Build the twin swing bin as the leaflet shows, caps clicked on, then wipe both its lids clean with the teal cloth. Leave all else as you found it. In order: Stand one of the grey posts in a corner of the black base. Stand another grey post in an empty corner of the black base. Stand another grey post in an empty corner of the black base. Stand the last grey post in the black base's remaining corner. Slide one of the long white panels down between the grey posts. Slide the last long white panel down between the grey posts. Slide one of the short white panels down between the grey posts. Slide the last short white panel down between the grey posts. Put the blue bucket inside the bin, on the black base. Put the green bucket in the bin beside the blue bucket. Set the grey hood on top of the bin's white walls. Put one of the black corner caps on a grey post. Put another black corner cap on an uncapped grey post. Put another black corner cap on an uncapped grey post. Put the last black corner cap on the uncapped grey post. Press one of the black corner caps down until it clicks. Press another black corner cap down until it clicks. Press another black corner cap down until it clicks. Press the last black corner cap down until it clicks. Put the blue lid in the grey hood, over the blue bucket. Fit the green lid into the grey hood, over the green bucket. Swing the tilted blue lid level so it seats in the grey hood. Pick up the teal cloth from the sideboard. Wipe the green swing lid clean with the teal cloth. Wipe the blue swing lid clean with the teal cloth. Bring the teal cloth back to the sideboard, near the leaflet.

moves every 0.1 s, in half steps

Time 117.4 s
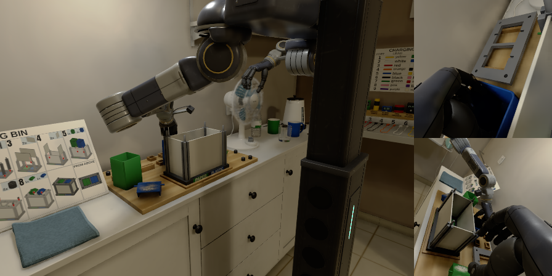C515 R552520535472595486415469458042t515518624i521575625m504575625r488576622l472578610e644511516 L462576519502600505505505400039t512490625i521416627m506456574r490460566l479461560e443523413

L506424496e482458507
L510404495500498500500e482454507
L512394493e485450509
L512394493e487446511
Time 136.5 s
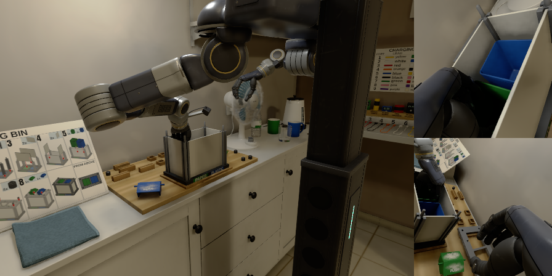C515 R539531541473596493404473500027t515526624i521568625m504569625r488570621l472572610e645510516 L479575491507600504510503401027t515483624i515424625m506456574r490460566l479461559e440517394

R463532514498538496500t500498500m500501500e495478516 L502434498t502471492i503528492m500500497r500500497l501500497e486456507
R465532516496538496500i500502501 L500412496t500496500i500504500m500500501r500499500l501500500e482442503
R465532516496538496500t500499501 L491404489502502500500t499510502i498489502m500500501r500500501l500500501e485434489
R463532514498538496500 L481408479504506500500i498482504m500500502l500500502
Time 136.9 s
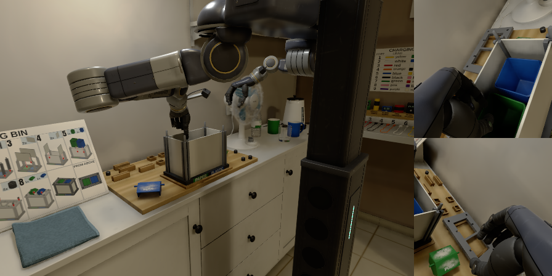C515 R531539546475597497407477528030t515524624i521569626m504570625r488570621l472572610e643505520 L479558490507600504509504401010t515471623i516435624m506457574r490460565l479461559e437506393

R461532515498538494500 L463420462506512500500
R461530515496536494500 L450434447508518499500
R461530515498536496500 L442446438512522501500
R463532514498538496500 L442452434512522501500
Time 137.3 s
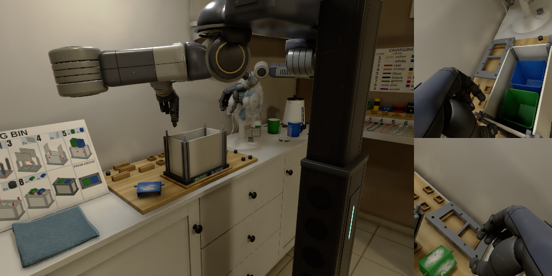C515 R523546550478598500417481553030t515525624i521569626m504570625r488570621l472572610e635505530 L469543480507599510497510401024t515481624i515426625m506457574r490460566l479461559e440497374

R463530516498540496500 L445456427512522499500
R463532518498538496500 L451456423512524499500
R463532518496538496500 L459458419512524499500
R463532516496538494500 L466458416510524499500e552534442
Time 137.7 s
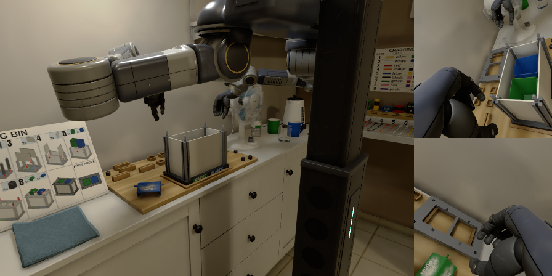C515 R516552553481598503433485573030t515525624i521569626m504570625r488570621l472572610e620515537 L459534466509598517482518403024t515481624i515426625m506457574r490460566l479461559e453505355

R463532516498538494500 L472460412510524501500e551526451
R463532518498538496500 L478462409510524501500e549526457
R465532518496538496500 L482464409510522499500e542522469
R465532516496536496500 L482466415508522499500e532512476
